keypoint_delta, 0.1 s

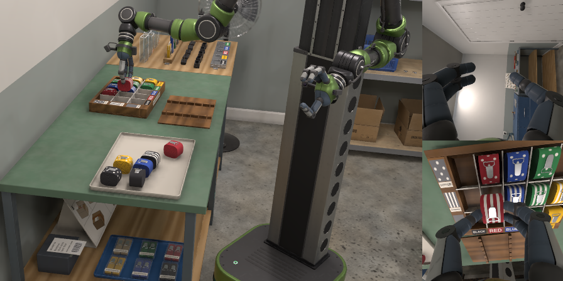R -293 733 2009, 0 100 1, 14 -1 99, 33, tips 0 -25 145, 12 25 146, -12 25 147. L 285 496 1336, -68 -16 -71, -3 98 -20, 55, tips 0 37 135, 12 -35 135, -12 -36 136. Base. Camera 845, 3 44 90, 100 -7 0

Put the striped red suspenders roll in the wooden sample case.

R500511500502500514497500486t500510498i500494498m500492498 L500500500500495502499504500t500500500i500500500m500500500 B500500500
